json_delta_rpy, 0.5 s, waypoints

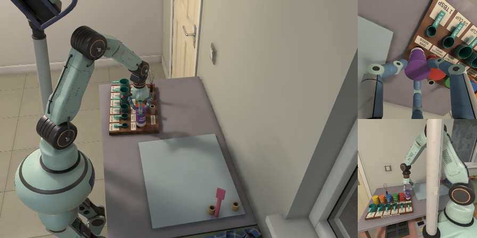R 345 273 139, 0 0 -100, 9 100 0, 46, tips 0 -30 145, 27 15 145, -28 16 146. Base. Camera 223 -1117 1344, 17 72 -67, 98 -19 4

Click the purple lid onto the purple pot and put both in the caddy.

{"arm": {"position": {"x": 1.5, "y": 0.8, "z": -18.0}, "rotation": {"roll": 0.3, "pitch": 0.1, "yaw": -0.1}, "grip": 0.22, "thumb": {"thumb_x": 0.0, "thumb_y": 27.2, "thumb_z": -12.5}, "index": {"index_x": -35.0, "index_y": -19.0, "index_z": -20.0}, "middle": {"middle_x": 35.0, "middle_y": -22.0, "middle_z": -21.0}}, "base": {"forward": 0.2, "left": -0.2, "turn_left": 0.0}}
